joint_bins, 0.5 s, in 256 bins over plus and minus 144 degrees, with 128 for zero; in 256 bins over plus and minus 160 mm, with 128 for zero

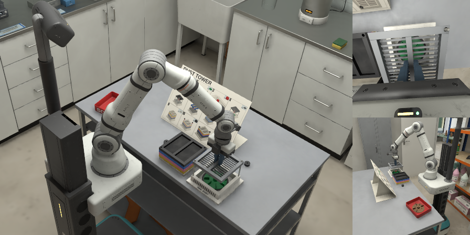R joints 50 21 114 0 46 -50, 363 -356 989, 0 0 -100, 1 -100 0, 11. Torso joints 513. Base. Camera -716 -1026 2283, 58 50 -65, 68 -73 6

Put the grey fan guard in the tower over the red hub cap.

128 133 130 128 120 128 18 128 128 128 128
